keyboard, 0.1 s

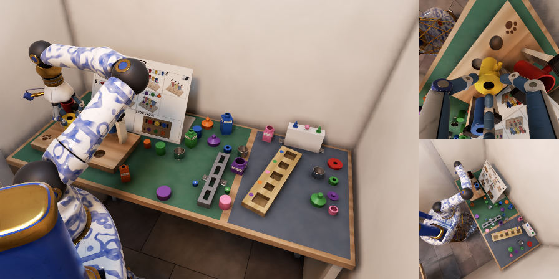R -472 684 883, 2 100 9, 12 -9 99, 44, tips 0 -30 146, 25 16 146, -25 14 146. Base. Camera 838, 3 66 75, 100 -5 0

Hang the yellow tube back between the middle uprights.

> d4 r3 w1 i1 q1 x15
